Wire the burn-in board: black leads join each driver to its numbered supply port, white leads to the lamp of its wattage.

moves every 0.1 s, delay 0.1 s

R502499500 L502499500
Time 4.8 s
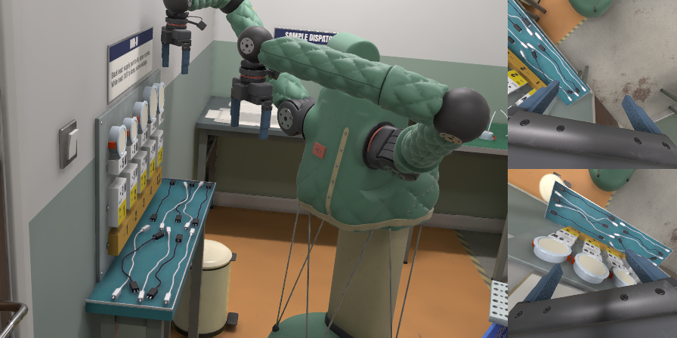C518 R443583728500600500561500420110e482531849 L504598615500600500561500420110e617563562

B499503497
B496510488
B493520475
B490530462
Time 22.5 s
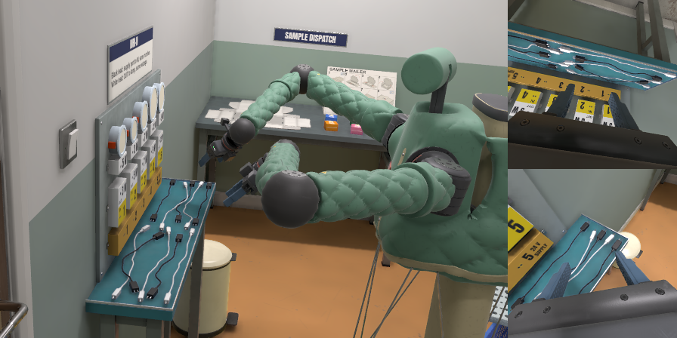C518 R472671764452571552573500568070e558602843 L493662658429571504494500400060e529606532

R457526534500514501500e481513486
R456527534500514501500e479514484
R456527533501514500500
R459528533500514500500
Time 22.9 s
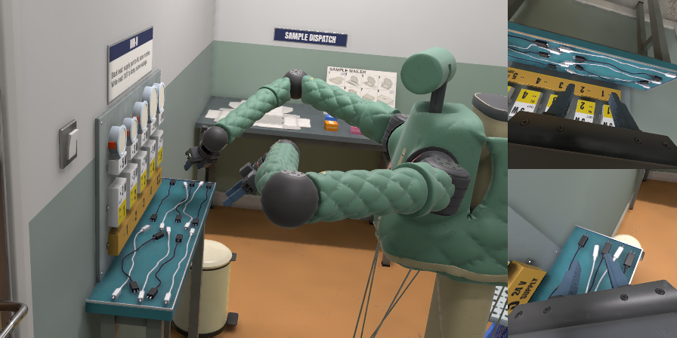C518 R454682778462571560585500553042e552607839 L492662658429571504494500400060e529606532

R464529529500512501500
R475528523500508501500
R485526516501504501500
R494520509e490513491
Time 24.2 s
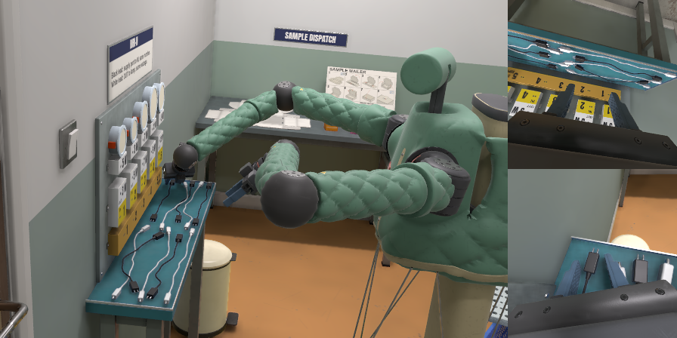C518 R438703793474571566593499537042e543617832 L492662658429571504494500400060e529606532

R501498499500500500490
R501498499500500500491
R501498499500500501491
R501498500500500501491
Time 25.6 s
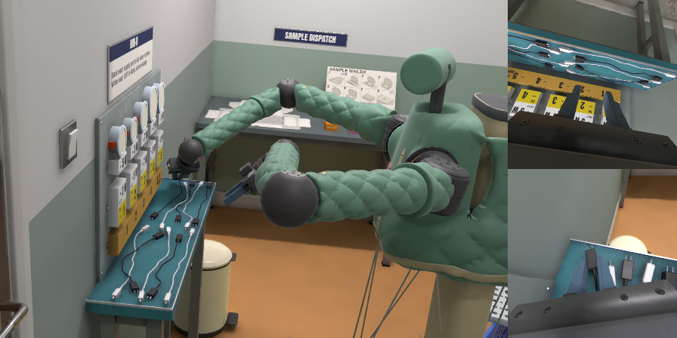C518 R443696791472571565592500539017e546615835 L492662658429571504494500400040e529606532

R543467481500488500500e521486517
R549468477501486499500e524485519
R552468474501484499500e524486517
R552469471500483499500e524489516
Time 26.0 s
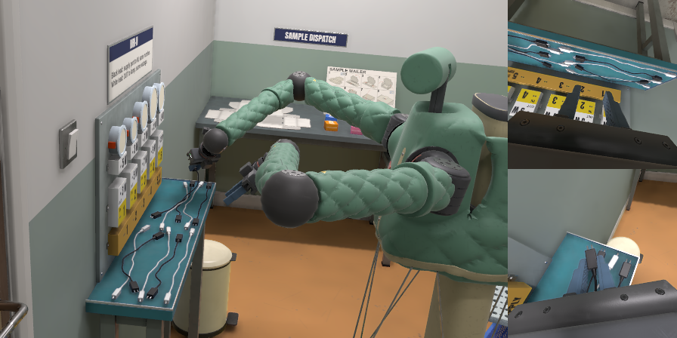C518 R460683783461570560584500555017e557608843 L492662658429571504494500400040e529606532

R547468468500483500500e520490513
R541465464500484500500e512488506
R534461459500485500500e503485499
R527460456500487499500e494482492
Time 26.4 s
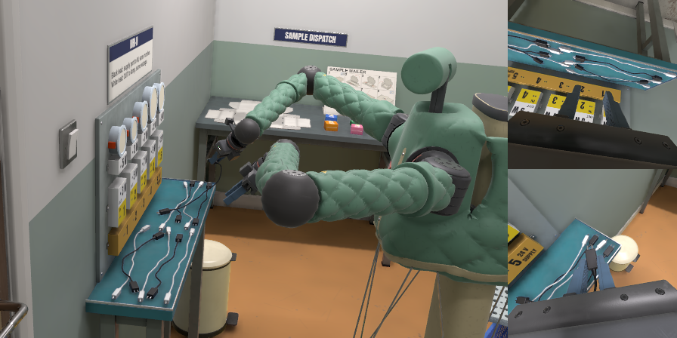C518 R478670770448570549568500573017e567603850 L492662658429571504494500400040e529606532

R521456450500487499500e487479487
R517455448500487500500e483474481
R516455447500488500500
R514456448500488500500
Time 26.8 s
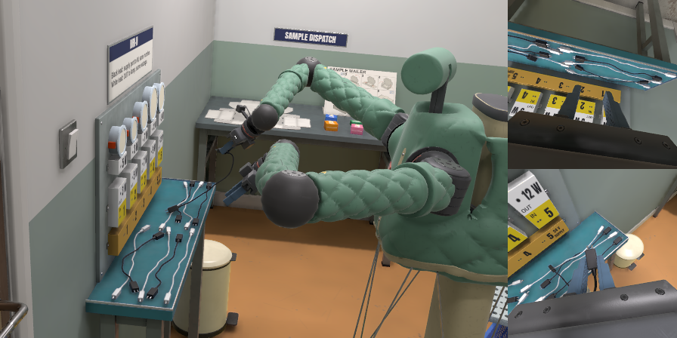C518 R486653750440570539554500584017e564594846 L492662658429571504494500400040e529606532

R508459451500487500500
R499463454500487500500
R485471460500487500500e483485481 L501500504
R473477464499486500500e484490482 L501502510
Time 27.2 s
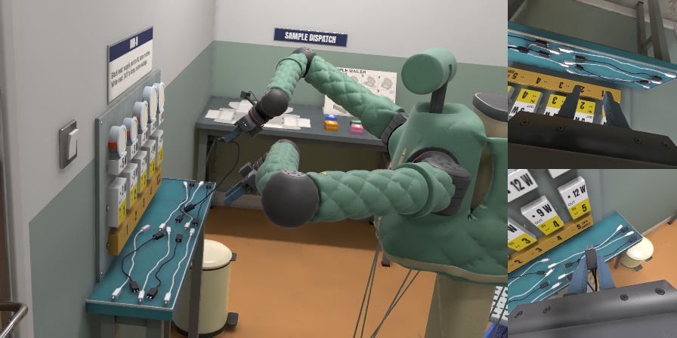C518 R488637731435570528539499592017e557584837 L492662658429571504494500400040e529606532

R461483470499484500500e485498485 L500505521
R454488475500484500500e485503487 L500508530
R453487479500485501500e485504486 L499512543
R459483482500488501500e487502488 L499514551
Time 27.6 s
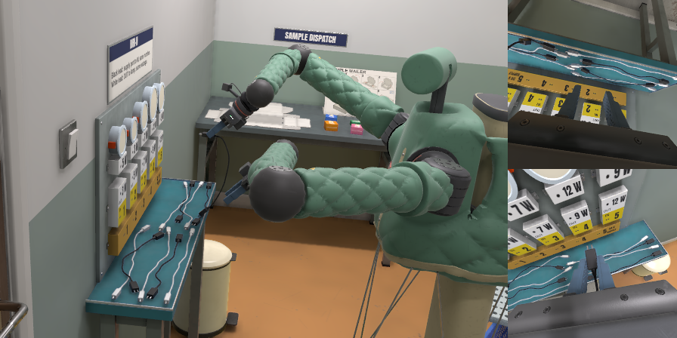C518 R471631719431571513518499598017e551581830 L492665667429571504494500400040e523607540

R471474486499491501500e492498491 L499516558
R482468490499493500500e496494493 L500517560501500500500
R493461495 L500516558
R501458498 L500514554e478514558
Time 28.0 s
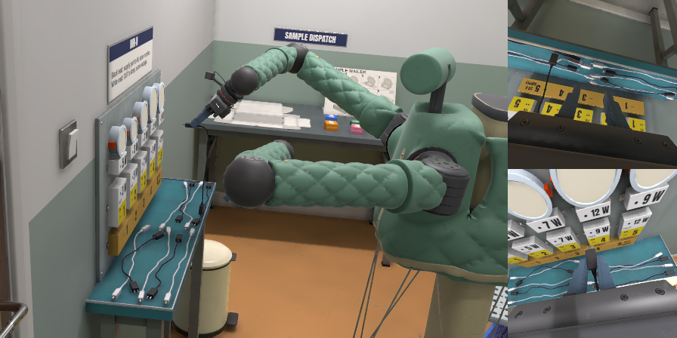C518 R460621714430571504506500600017e549578827 L491672691430571504494500400040e509610564

R505461498500500501500 L499513546e483512549
R504468498 L499510536e489511539
R502478498e500494497 L499506523e493509524
R502487498 L500504514
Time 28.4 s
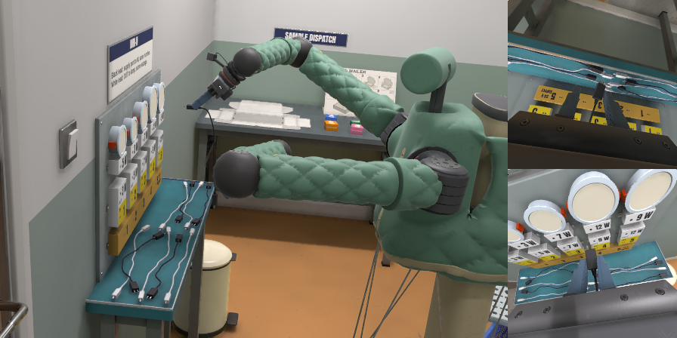C518 R461607713429570504506500600017e551572826 L491678709429571504495500400040e502614585

R501491498 L500499506
hold
R501498499
hold
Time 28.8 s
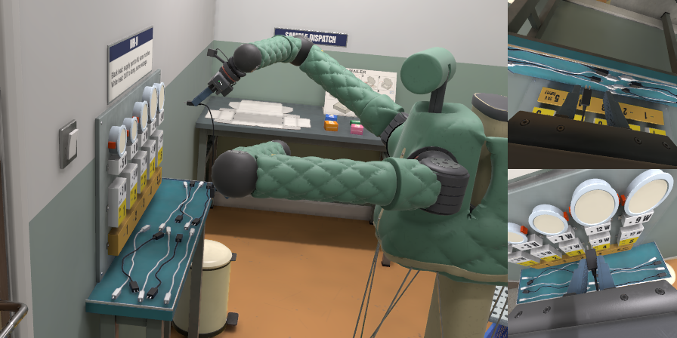C518 R461605713429570504506500600017e551571825 L491679711430571504494500400040e501615590

hold
hold
hold
hold
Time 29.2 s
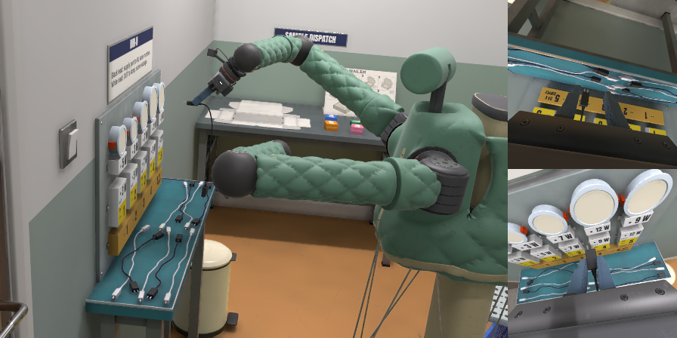C518 R461605713429570504506500600017e552571825 L491679711430571504494500400040e501615589

hold
hold
hold
hold
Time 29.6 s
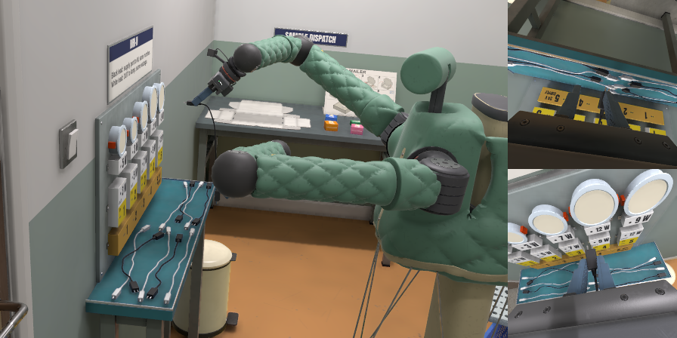C518 R461605713429570504506500600017e552571825 L491679711430571504494500400040e501615589

hold
hold
hold
L501499499500500500469
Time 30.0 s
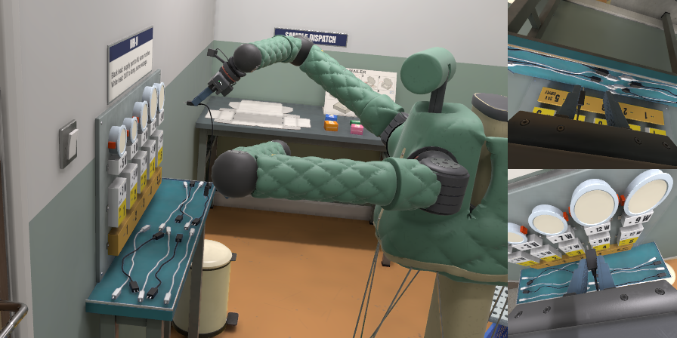C518 R461605713429570504506500600017e552571825 L491679711430571504494500400040e501615589

hold
hold
hold
hold
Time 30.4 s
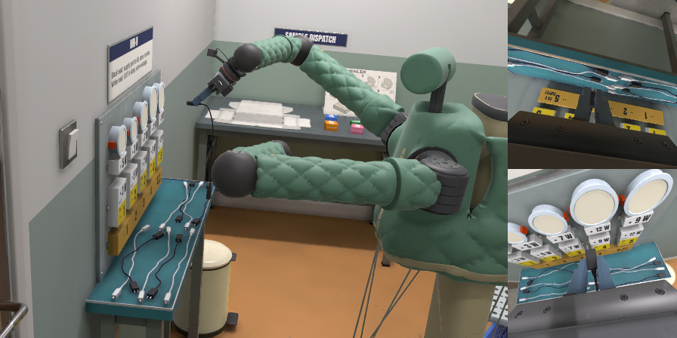C518 R461605713429570504506500600017e552571825 L491679711430571504494500400008e501615589

L498499499
L492500499
L485501498
L479502498
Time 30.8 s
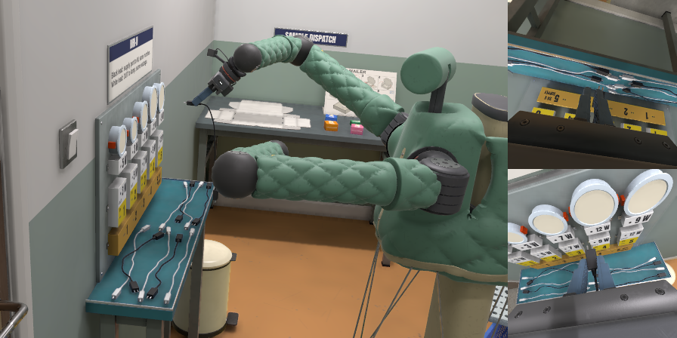C518 R461605713429570504506500600017e552571825 L489679711430571504494500400008e501616589

L480501499e501502497
L485499500
hold
hold
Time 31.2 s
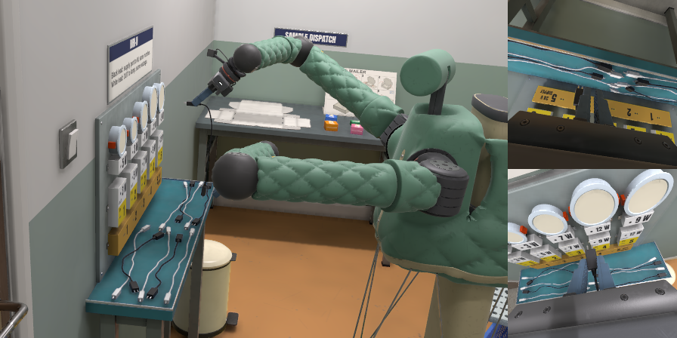C518 R461605713429570504506500600017e552572825 L481680711430571504494500400008e501616588

L502499499
L502499499
L503497499
L504494499
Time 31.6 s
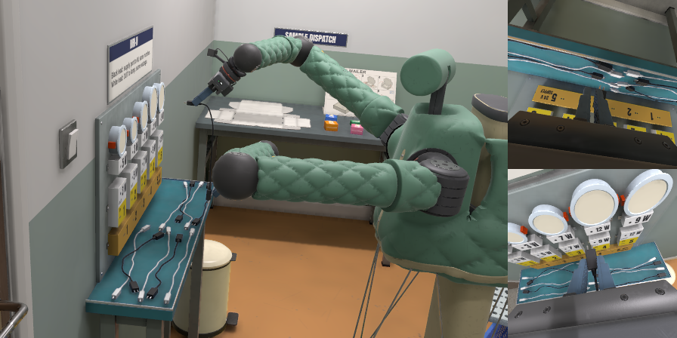C518 R461605713429570504506500600017e552572825 L481680711430571504494500400008e501616587

L506488499
L507481499
L506480499
L505484499
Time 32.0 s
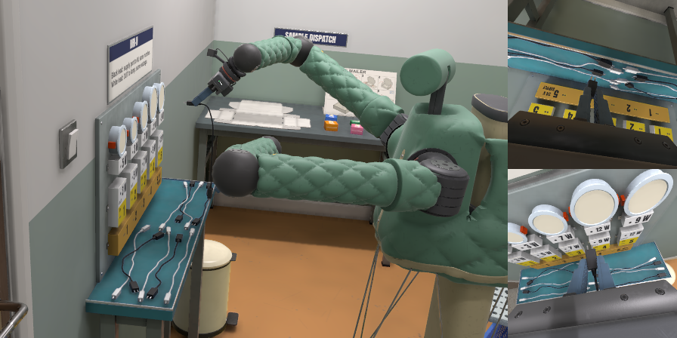C518 R461605713429570504506500600017e552572825 L483675711430571504494500400008e501614587

L503491499e500495501
L502496499e500497501
Le500500501
hold
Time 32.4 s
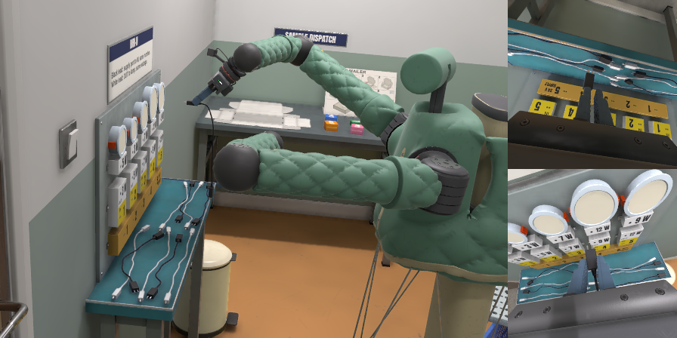C518 R461605713429571504506500600017e552571825 L484672711430571504494500400008e502611587

hold
hold
hold
hold
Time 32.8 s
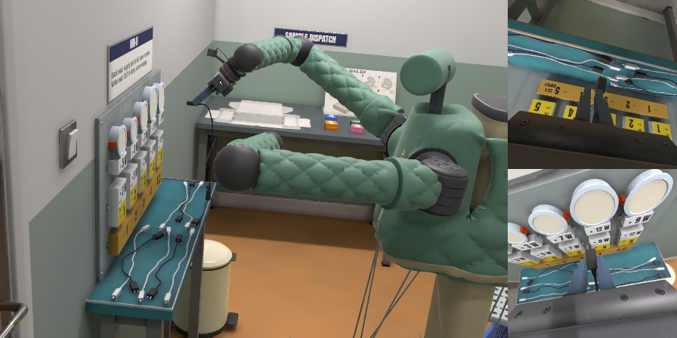C518 R461605713429570504506500600017e552571825 L484672711430571504494500400008e502611587

hold
hold
hold
hold
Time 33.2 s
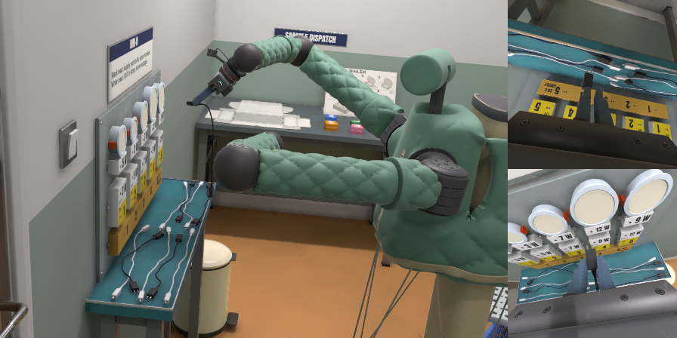C518 R461605713429570504506500600017e552571825 L484672711430571504494500400008e502611587

hold
hold
L500500499500501500540
L500501499500502500540
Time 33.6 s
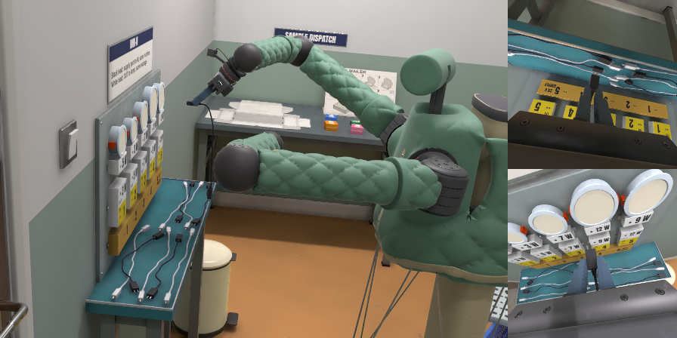C518 R461605713429570504506500600017e552571825 L484672711430571504494500400008e502611587

L499504498500503500540
L498506498500505500540
L498508498500506500540
L497508498500505500540
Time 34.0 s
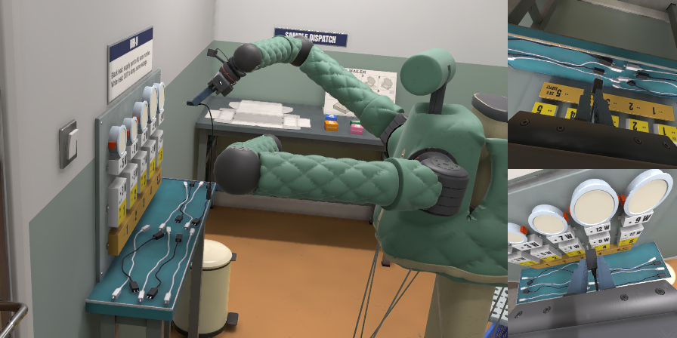C518 R461605713429570504506500600017e552571825 L483674711430571508489500401010e502612585

L495507499500504500540
L492507500500504500531
L489506501
L487504501
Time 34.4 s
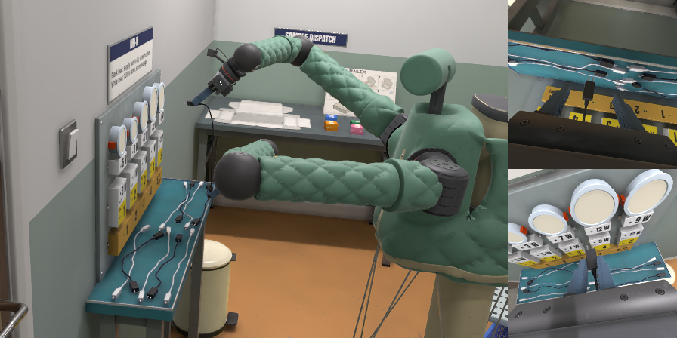C518 R461605713429570504506500600017e552571825 L480678711431571512483500402073e502614583

L490502501
L494500500
Le499501501
Re496502499 L500498499
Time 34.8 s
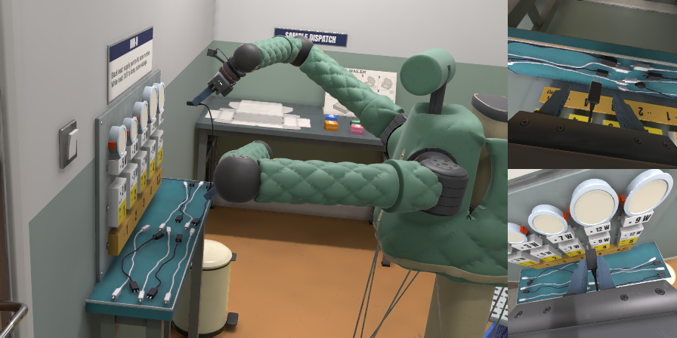C518 R461605713429570504506500600017e552571825 L476679712431571512483500402073e502616582

L501499500
hold
hold
hold
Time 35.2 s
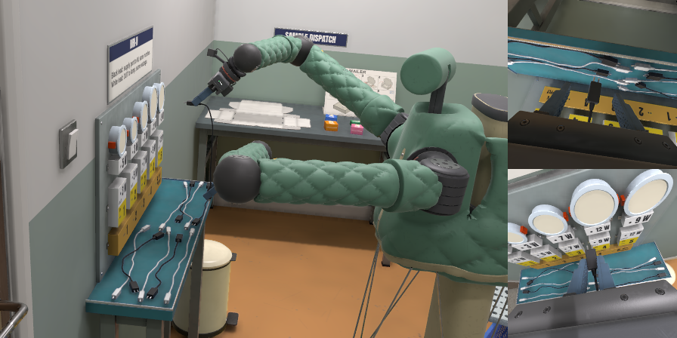C518 R461605713429570504506500600017e552571825 L476679712431571512483500402073e502616582

hold
hold
L501498499500500500460
L501498499500500500460
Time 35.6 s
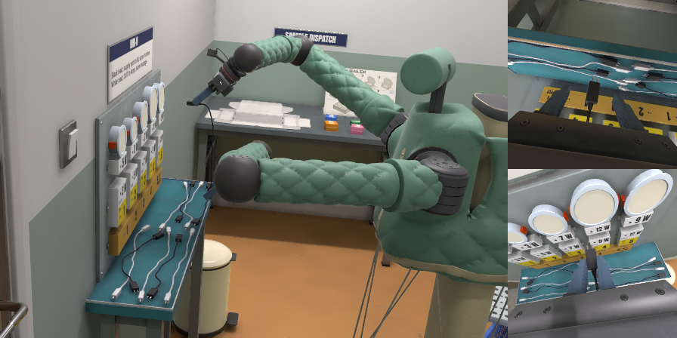C518 R461605713429570504506500600017e552571825 L476679712431571512483500402073e502616582

L501498499500500501460
L501499499500500501460e500499501
L501499499500500500466e499500501
hold
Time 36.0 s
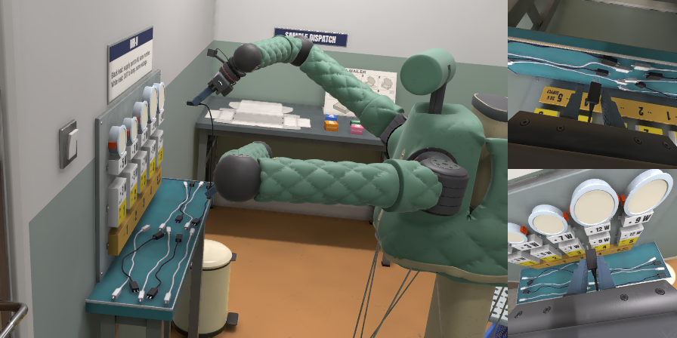C518 R461605713429570504506500600017e552571825 L476680712430571512482500402020e502615583

hold
hold
hold
hold
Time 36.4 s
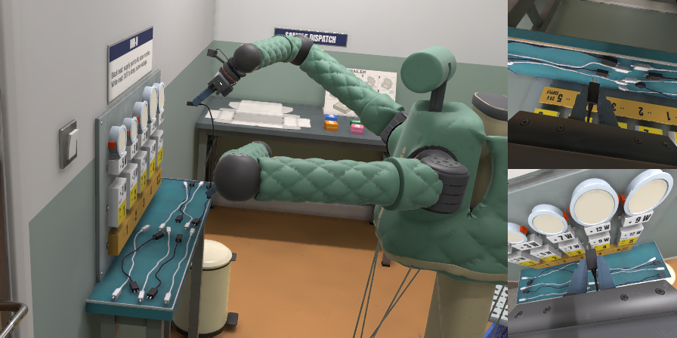C518 R461605713429570504506500600017e552570826 L476679712431571512483500402017e502615583

hold
L501497498498502501500
L501496496495505501500
R502500500 L501495492489510502500
R502503502 L500494489484516503500
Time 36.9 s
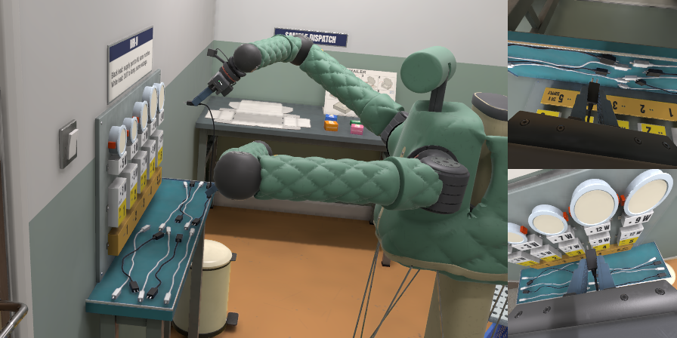C518 R461605713429570504506500600017e552570826 L476679711430571512478495403017e502614582

R502508505 L500493486478521503500e505469495
R501513508 L500491483473525504500e507462495
R501518512 L500492481470528505500e509458496
R501522514 L499493480469529505500e510459496
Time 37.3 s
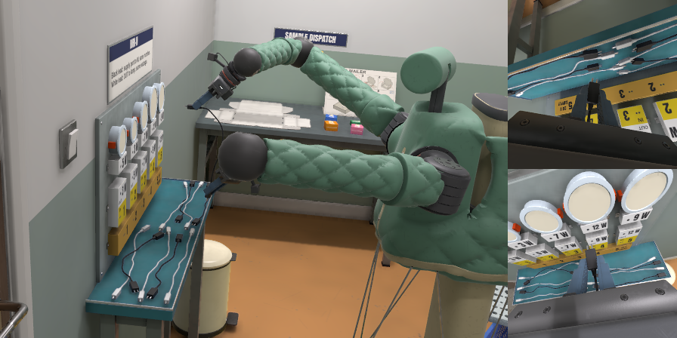C518 R461609716429570504506500600017e553573828 L476676705430570511451463421017e505601580

R501526514 L497495480469529504500e511460498
R501529512 L496497480469528504500e510465500
R500531510 L495499480468529504500e511464502
R500531507 L494499481469528504500e510467505
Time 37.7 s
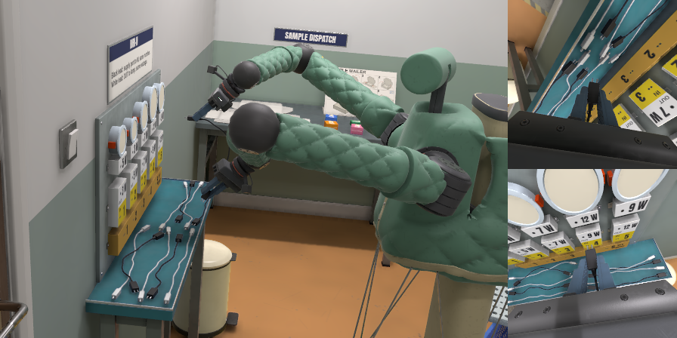C518 R461621722429570504506500600017e555579833 L474675697429570509431434470017e509583579

R500532505 L492500482469528503500e510469508
R499532504 L490501483469529503500e510469511
R498532504 L487503484469529503500e507478510
R498532504 L485504485469528503500e500503496
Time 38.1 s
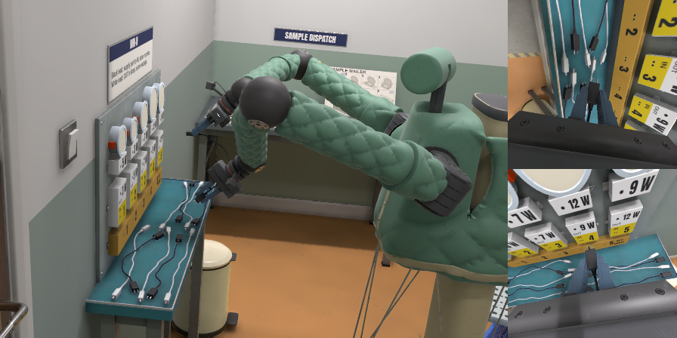C518 R460634725429570504506500600017e554586835 L470676690428569508435430529017e515569581

R499531504 L483505486469528503500e495520488
R499529503 L479507487468528503500e493525487
R499524502 L475506490469529504500e493522493
R500519502 L473507492468529503500e492523495
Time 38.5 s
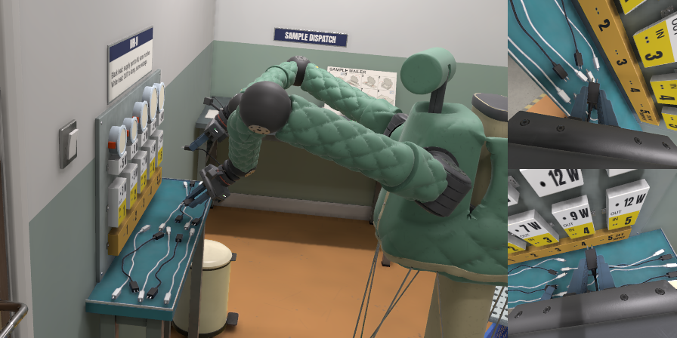C518 R459647727429570504506500600017e553592836 L462679685428569505460452578017e515571578

R501512501 L470506494470527503500e492522497
R501506500 L469507496473524502500e491519505
R501502500 L468507497478520502500e492515508
L469506499484515502500e491520505
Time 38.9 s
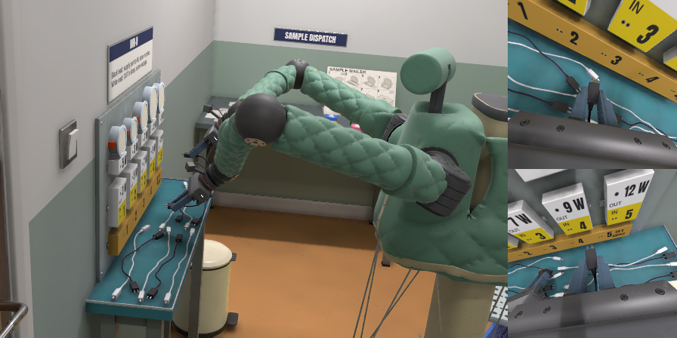C518 R459653727429570504506500600017e553595837 L449683684427569504494488599017e513577576

R501499499 L475505499491509501500e492521503
L480503499495504501500e493514505
L488501499
L493500500
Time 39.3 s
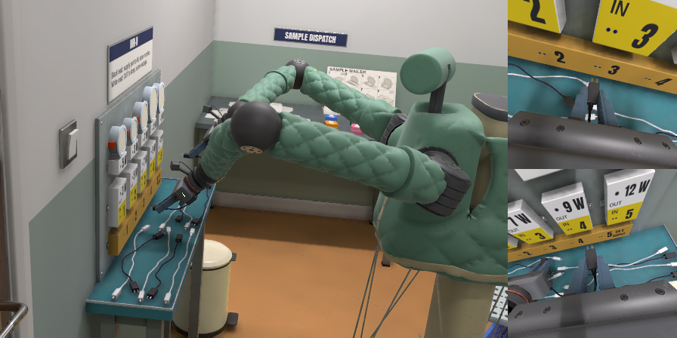C518 R459653727429570504506500600017e553596837 L439685684427568503505501600017e510582577

hold
L500498499
hold
hold
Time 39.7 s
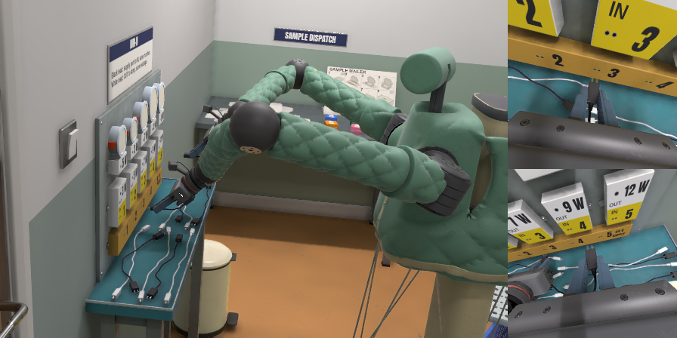C518 R459653727429570504506500600017e553595837 L437685684426568503505501600017e510583578

R501498499 L498499499500501499500
L494499500
L491498500501501500500
L490498500
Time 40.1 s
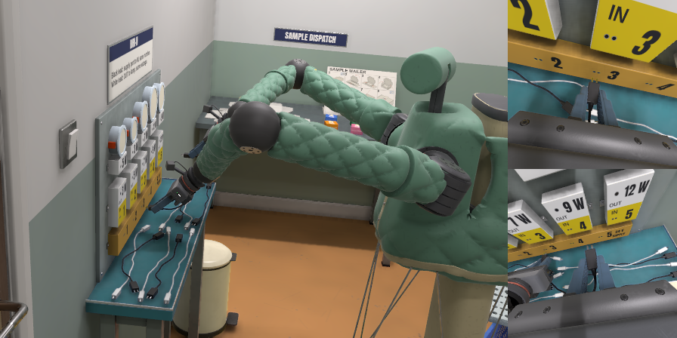C518 R459653727429570504506500600017e553595837 L435685684427568504506501600017e510583578

L489498499
L489498500
L489499500
L488499500
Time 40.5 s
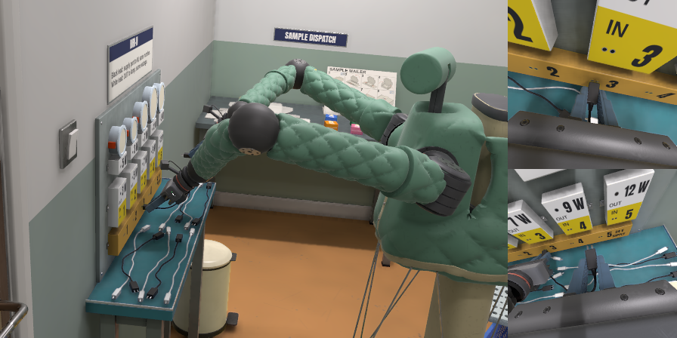C518 R459653727429570504506500600017e553595837 L431685684427568504506500600017e509584579

L488499499
L487499499
L488499499
L491499499
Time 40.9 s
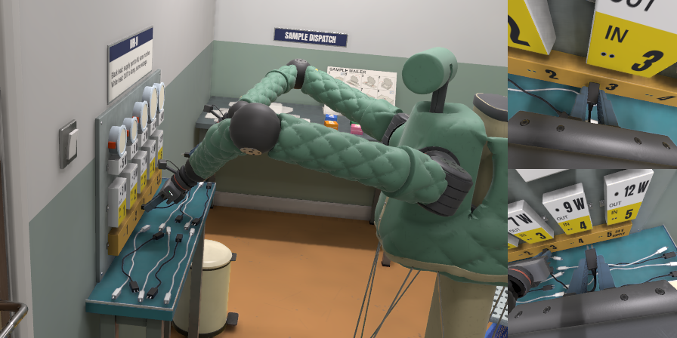C518 R460652727429570504506500600017e553596837 L430685684428569504506500600017e509584579

L495499499
L498499499
hold
L498499499
